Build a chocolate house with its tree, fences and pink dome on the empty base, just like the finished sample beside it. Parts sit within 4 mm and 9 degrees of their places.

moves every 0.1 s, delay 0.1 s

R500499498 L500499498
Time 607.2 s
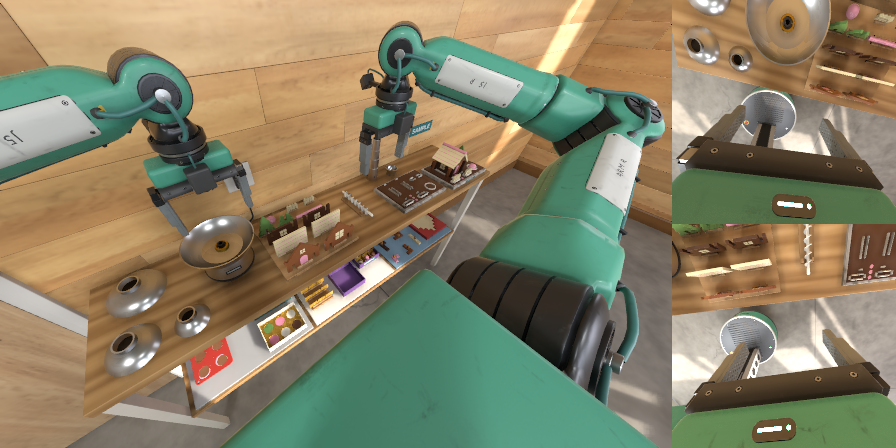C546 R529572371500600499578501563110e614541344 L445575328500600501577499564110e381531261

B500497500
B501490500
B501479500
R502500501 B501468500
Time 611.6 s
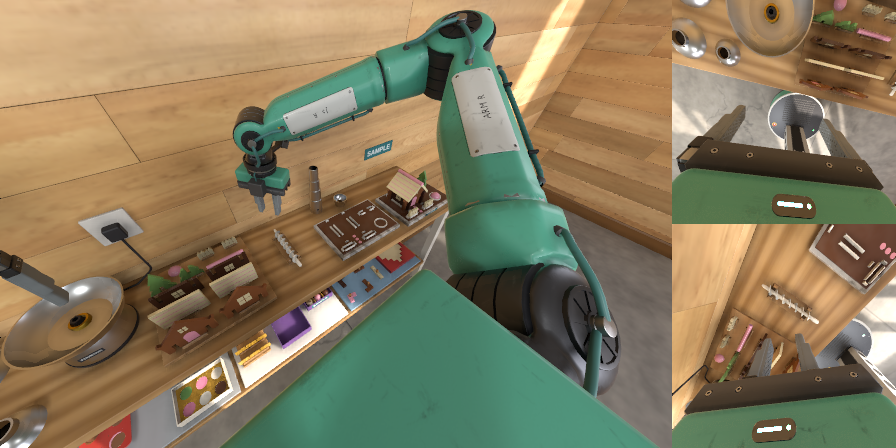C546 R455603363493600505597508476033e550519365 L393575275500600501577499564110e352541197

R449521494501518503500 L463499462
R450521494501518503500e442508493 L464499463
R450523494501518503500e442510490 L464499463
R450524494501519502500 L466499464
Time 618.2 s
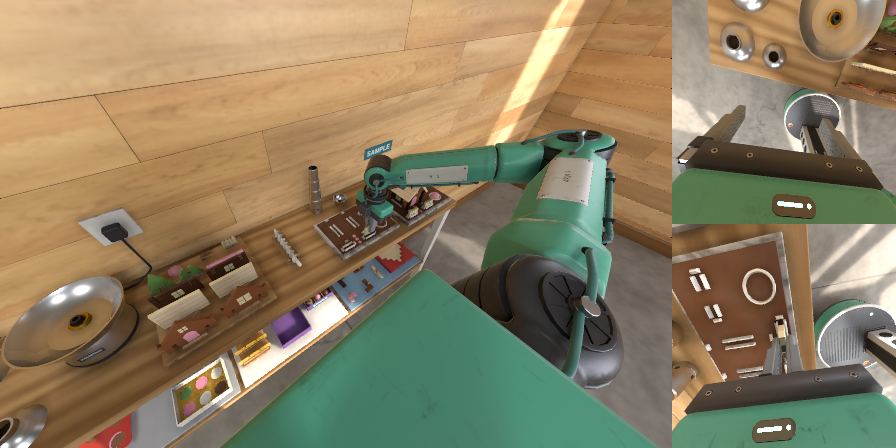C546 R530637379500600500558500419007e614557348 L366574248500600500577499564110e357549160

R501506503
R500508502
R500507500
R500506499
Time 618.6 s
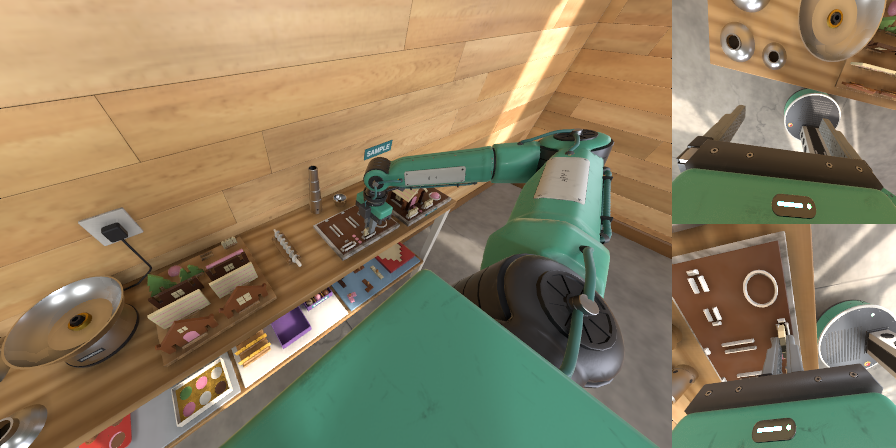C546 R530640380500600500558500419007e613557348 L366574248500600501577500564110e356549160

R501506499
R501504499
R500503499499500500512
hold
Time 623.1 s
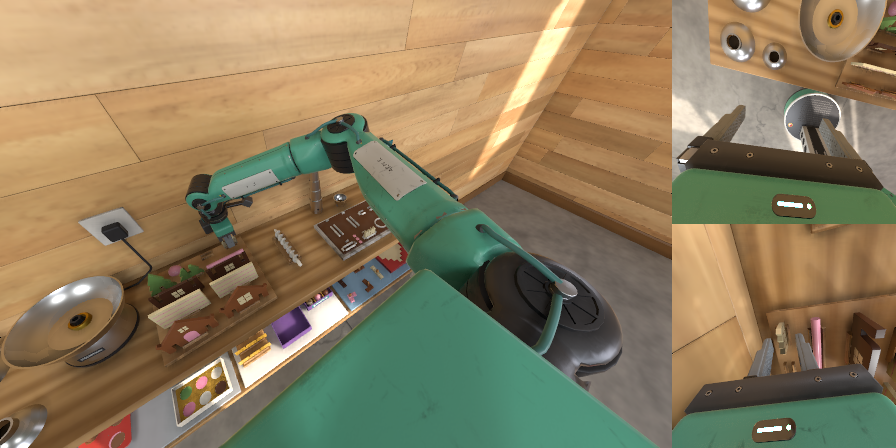C546 R415643371491599513559516421034e508557365 L367574248500600501577499564110e357549160

hold
R501499500
R501499500500500500473
hold
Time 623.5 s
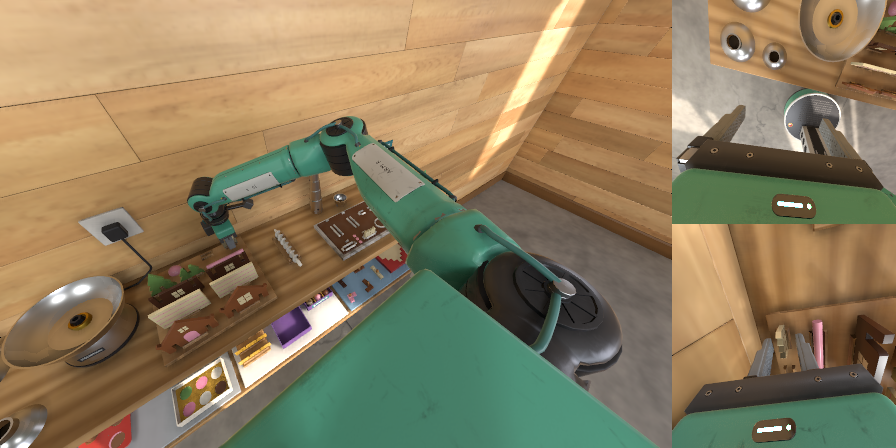C546 R415643371491599513559516421034e508558365 L367574248500600501577499564110e357549160

hold
hold
R502497499
R505487498500500500497
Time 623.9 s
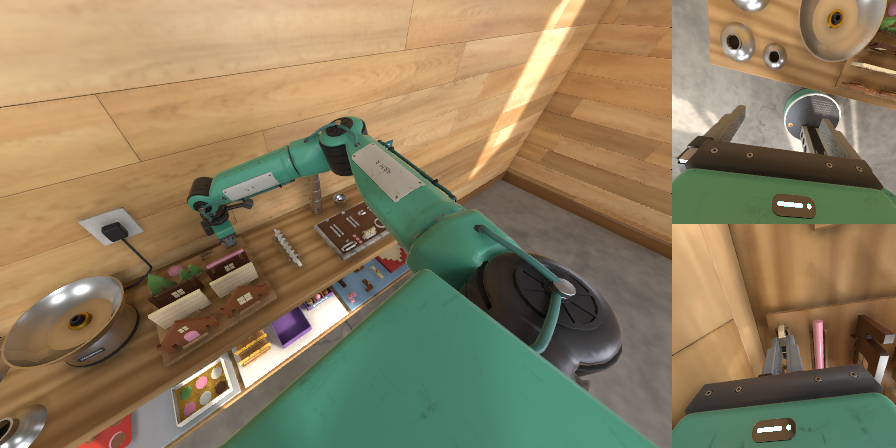C546 R415643371491599513559516421007e508558365 L367574248500600501577499564110e357549160

R511476497
R527472496499500500500
R542474496498500499500
R552482497498501498500
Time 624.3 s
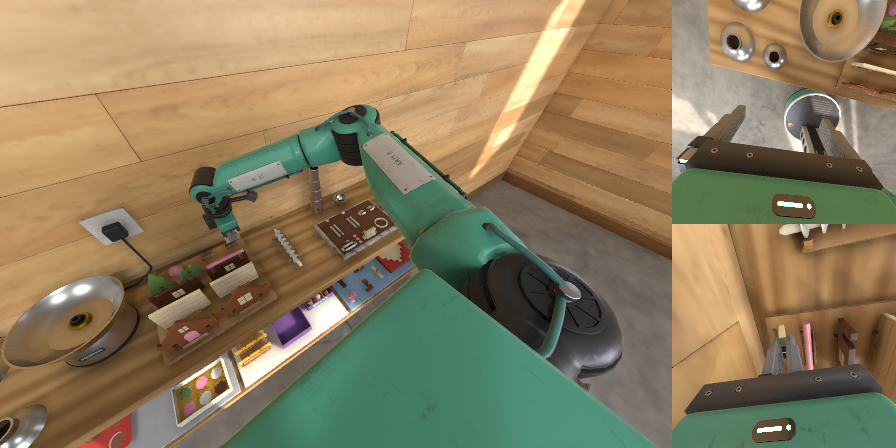C545 R423635370491599512559515421007e514553367 L367574248500600501577499564110e358549160

R555489498498501498500e546488510
R556494499498500498500e548491508
R556496499497500498500e550495506
R557498499e549497503
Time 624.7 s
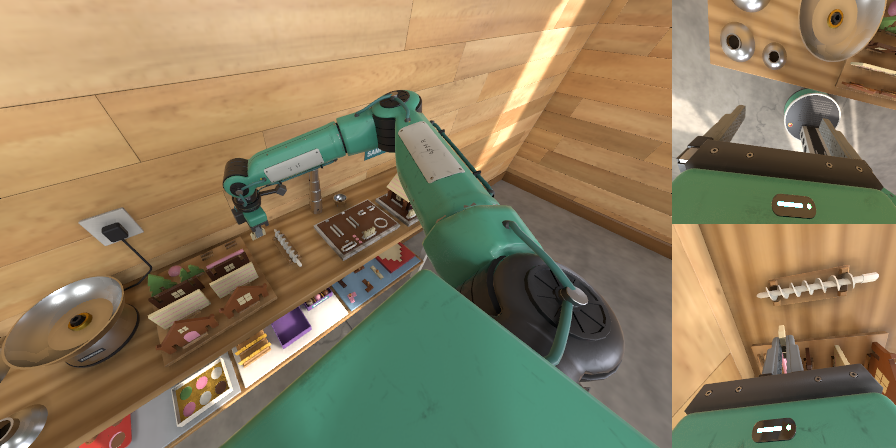C546 R448630368494599509559511420007e539547372 L366575248500600501577499564110e357549160

R557499499498501498500
R557500499498501498500
R556500499497500498500
R556501499497500498500
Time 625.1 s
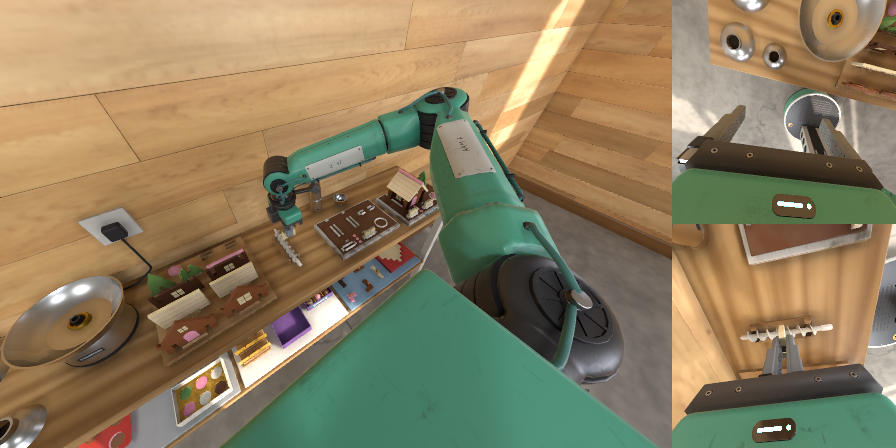C546 R471630368496600506559507419007e562547371 L366574248500600501577499564110e357549160

R556501499498501498500
R556502499498501498500e549504487
R555503499498500498500e549505484 Le499501503
R555506498498500498500e550508480
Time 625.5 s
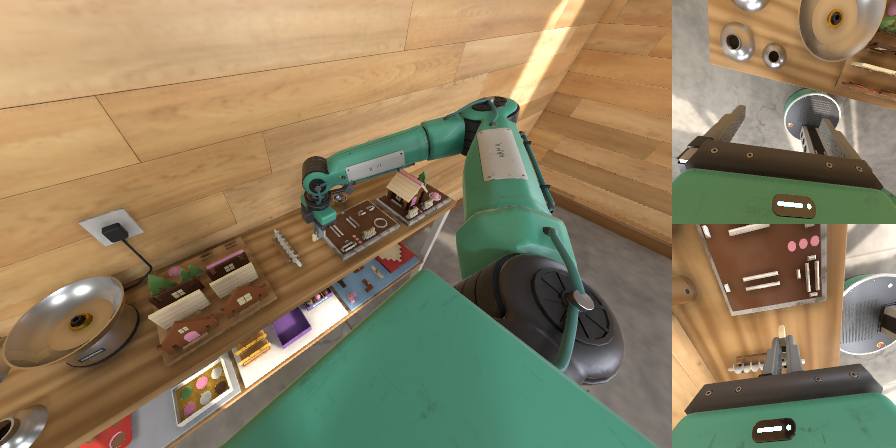C545 R495632368498600502558503419007e584550366 L366575248500600501577499564110e357549160

R552510498498501498500e546511479 Le499503503
R539511500
R525512500499500499500
R512509499
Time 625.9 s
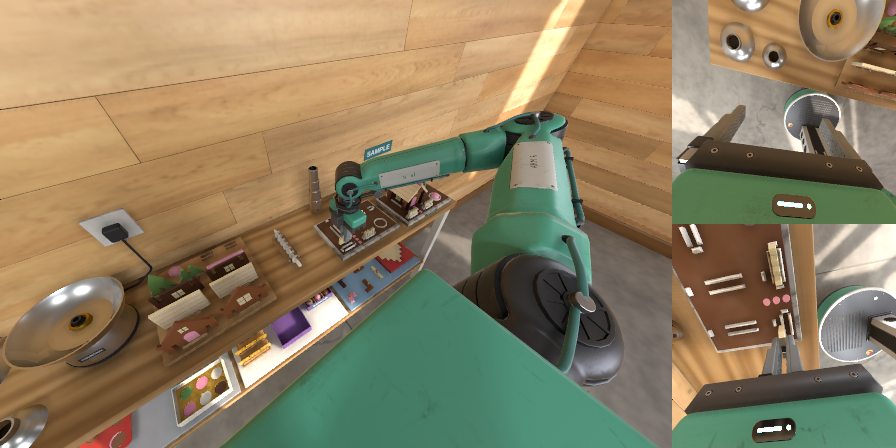C545 R511637367500600500558500419007e599554358 L366575248500600501577499564110e356550160

hold
R501499499
hold
R501500499
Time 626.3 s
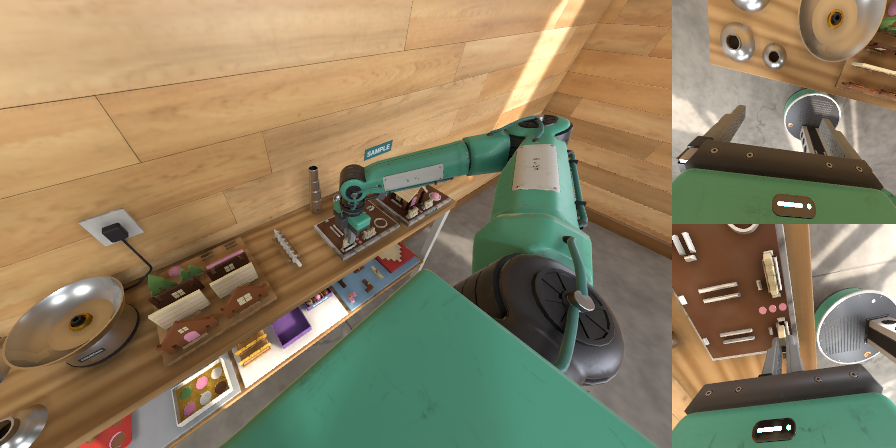C546 R513638367500600500558500419007e601554358 L366575248500600501577499564110e357550160

R500504500
R501509500
R501510500
R501509500
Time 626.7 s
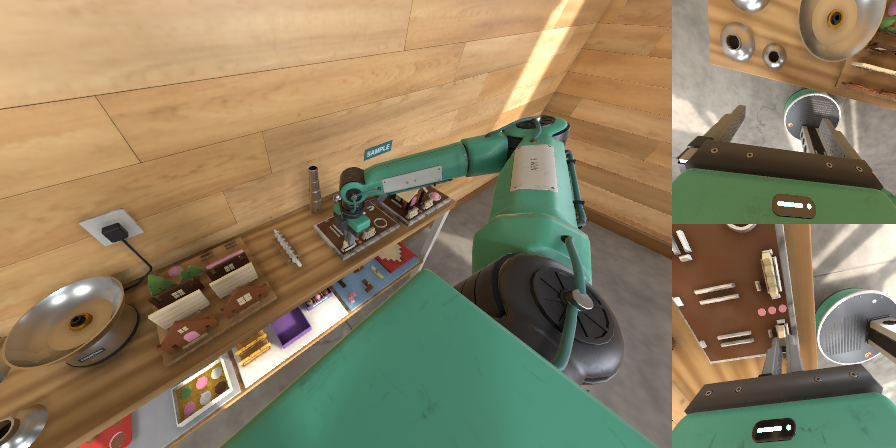C546 R513640367500600500558500419007e600554358 L366575248500600501577499564110e357550160

R500505500
R501502499500500500513
R501500499
hold
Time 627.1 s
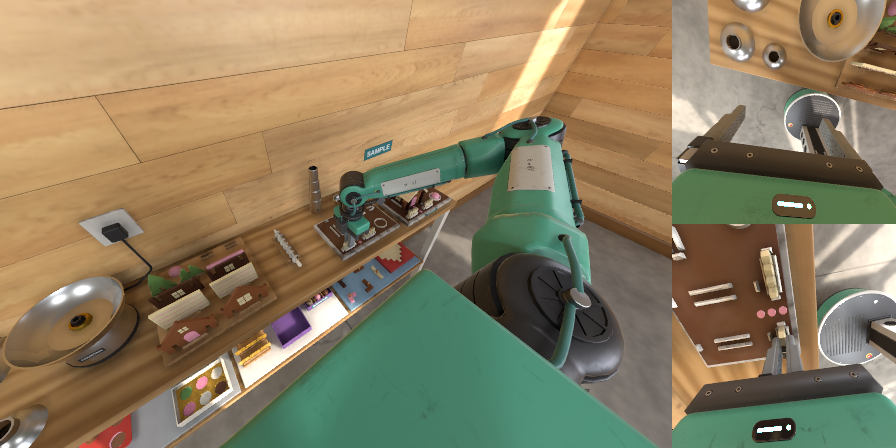C546 R513642367500600500558500419017e599555359 L366575248500600501577499564110e357550160

hold
R500497499
R499486499
R495476499
R479474495
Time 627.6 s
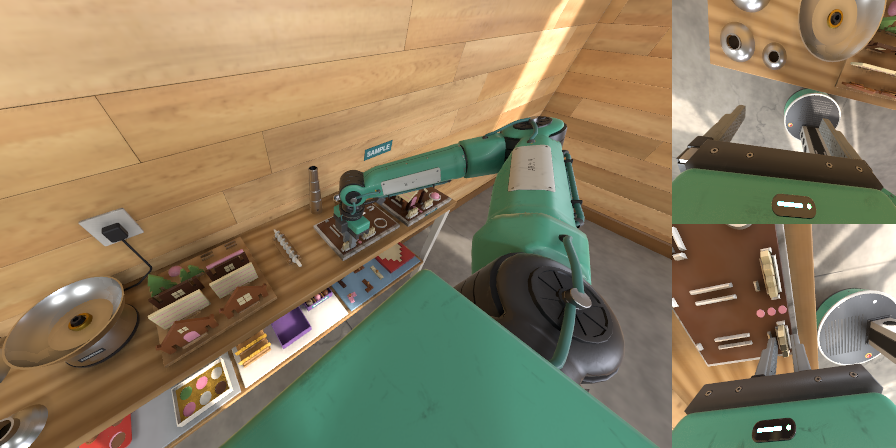C546 R513640367500600500558499419020e600555358 L366575248500600501577499564110e357550160

R461478490500500500508e464485519
R451485488e450484523 Le499500501
R448489488e446487522
R449493487e444491519
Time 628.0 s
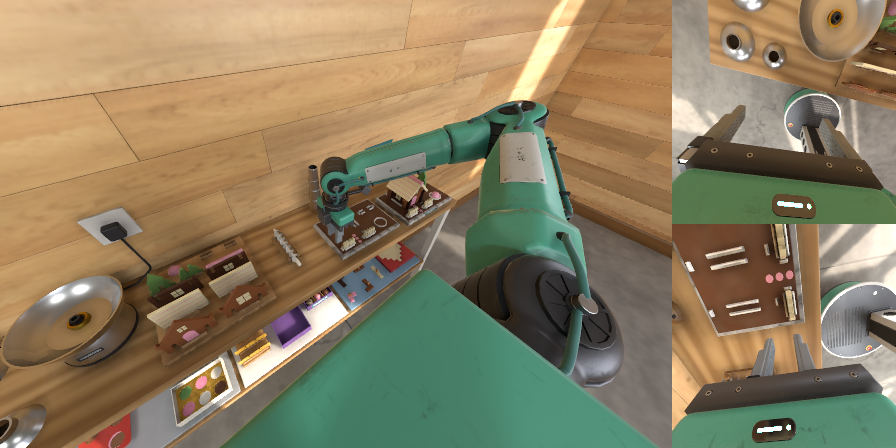C546 R498631365500600500558500419028e587549364 L366574248500600500577500564110e357549161

R449495486e443493515
R449495487500499501500e442494511
R448496487
R448497487
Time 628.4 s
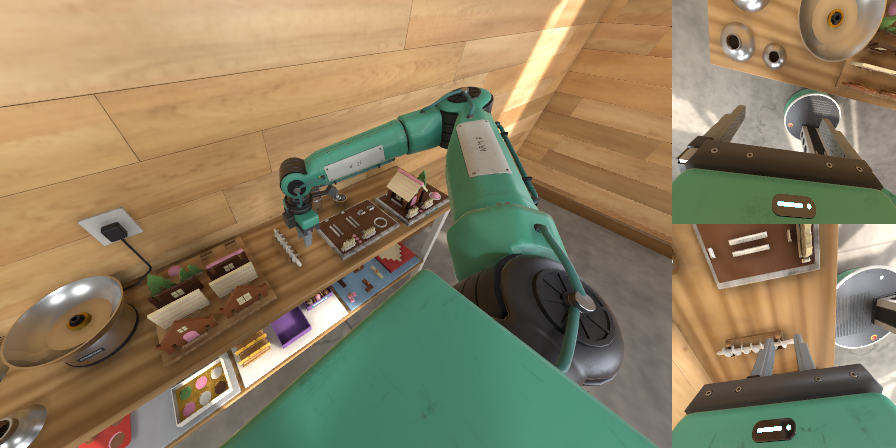C546 R473628359501600500559500419028e558545372 L366574248500600501577500564110e357549160

R448498487
R448497488
R449497488e444499495
R449498488
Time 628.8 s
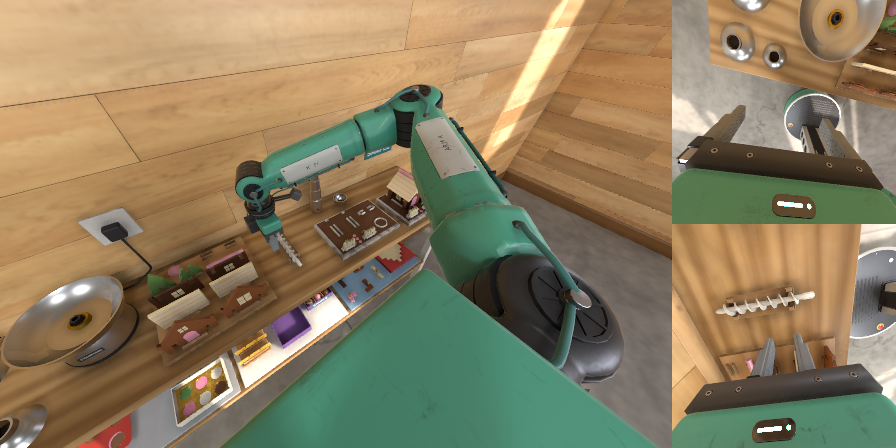C546 R453627354501600500559500419028e540545372 L366574248500600501577499564110e357549160

R449498488500499500500
R449499487
R449499488
R449500488
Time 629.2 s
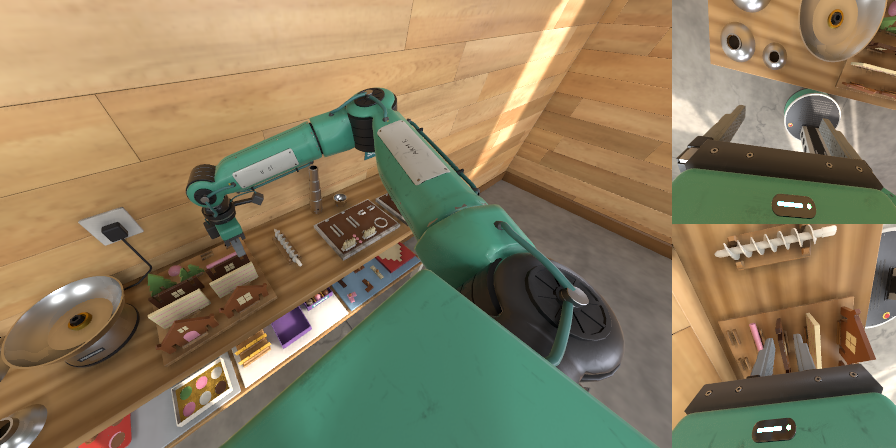C546 R431627349501600500559499420028e518546368 L366574248500600501577499564110e357549160

R449501488
R449504488
R451506489
R463509491
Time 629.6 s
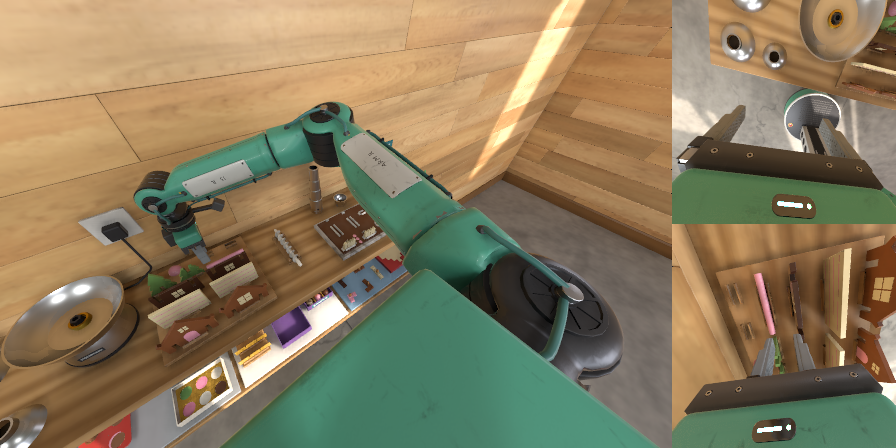C546 R409628344501600500559499420028e497550359 L367574248500600501577499564110e357549160

R476511494
R490507499
hold
hold
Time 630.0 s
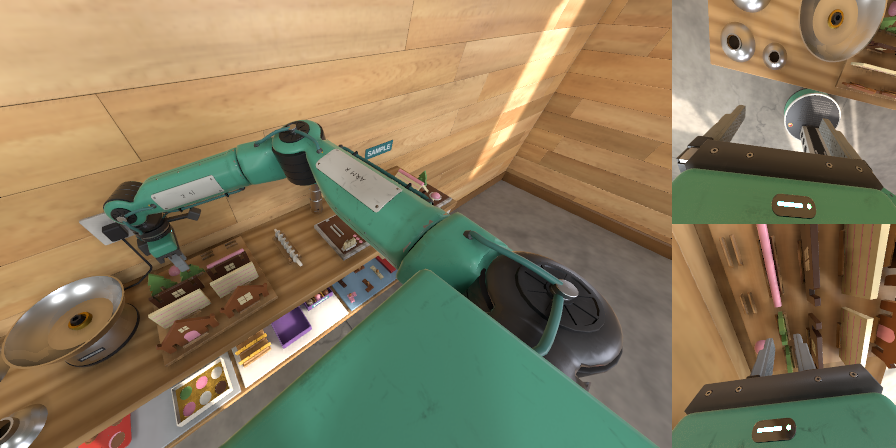C545 R397632341501600500559499420028e486555352 L367574248500600501577499564110e358549161

hold
R501507499500499501500e497502498
R501515499
R501519499
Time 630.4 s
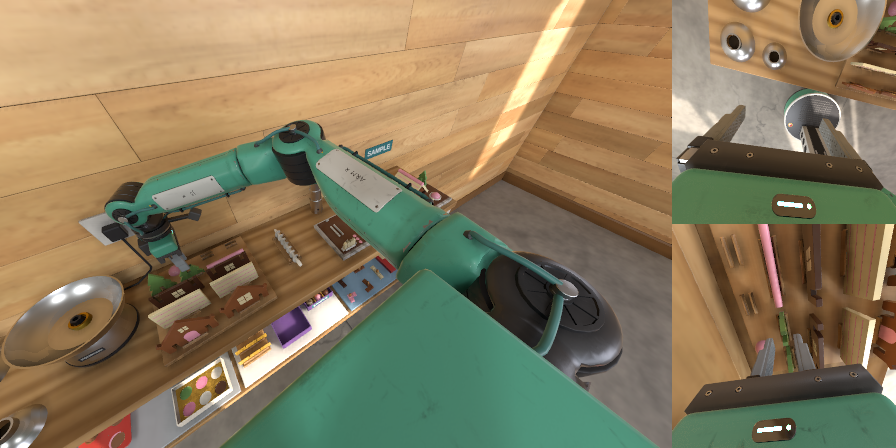C545 R397635341500600500560500420028e486556352 L367575248500600501577499564110e357549160

R501519500
R501517499
R501513500
R502507500
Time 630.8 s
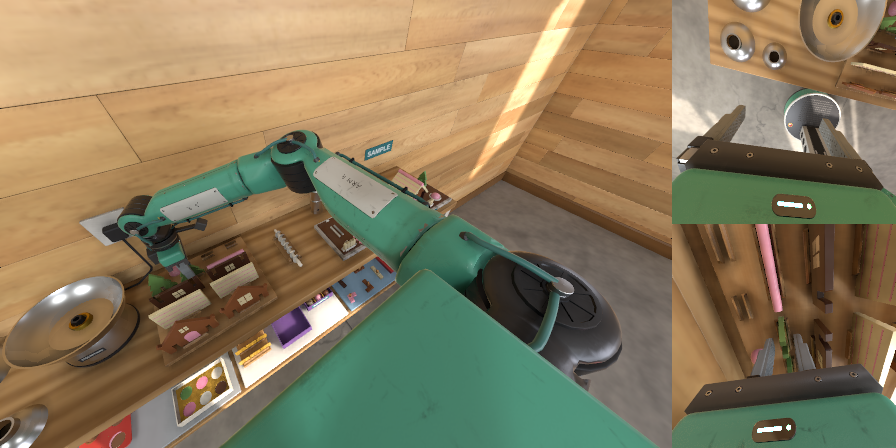C546 R396642341500600500560500420028e485561351 L367575248500600501577499564110e357549160

R502502500
hold
R501499500500500500479
hold
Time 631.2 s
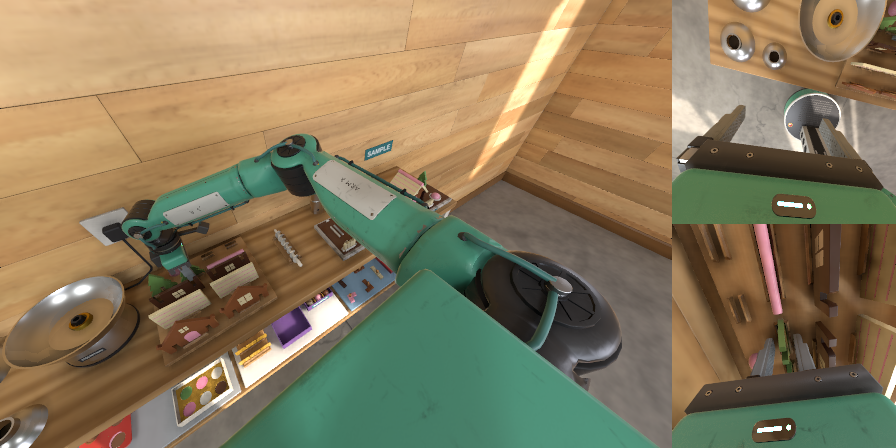C545 R396644341500600500560500420028e485561351 L367575248500600501577499564110e357549160

hold
hold
R502496500
R502485500501500500497
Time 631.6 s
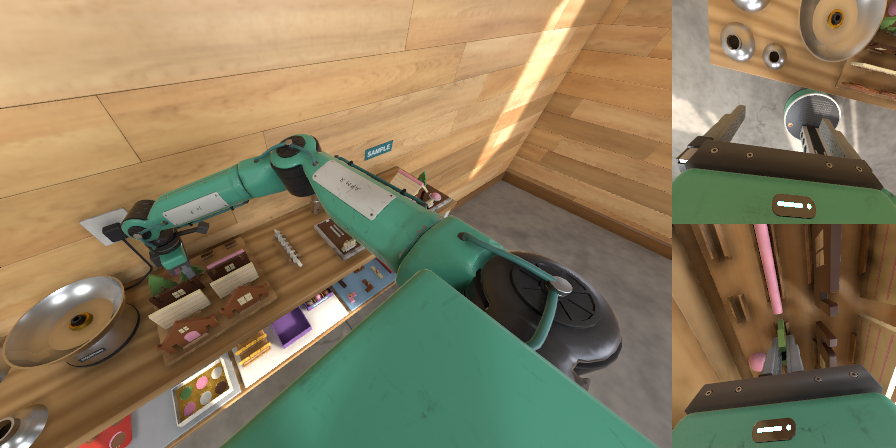C545 R396644341500600500560500420008e485561351 L367575248500600501577499564110e357549160

R505474502501500501505
R517467508
R530466514499500500500
R541474520
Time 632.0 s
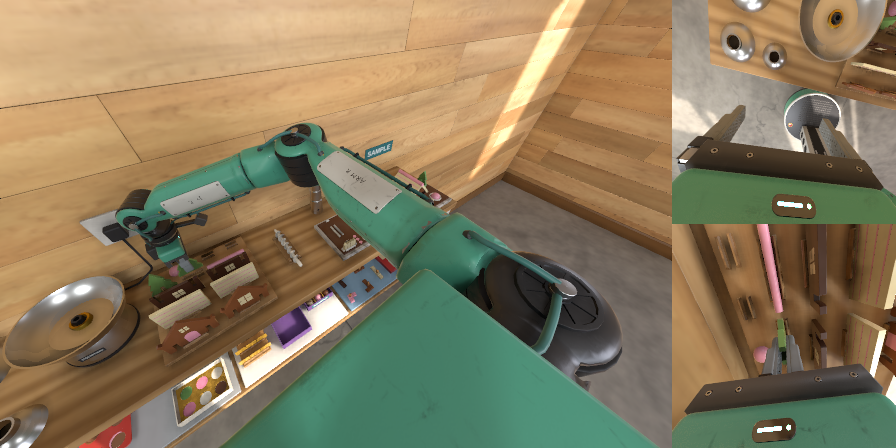C545 R401633344499600501560501420008e493553357 L367575248500600501577499564110e358549161

R546484523
R548493525
R549498524500501499500
R549501524e544495516
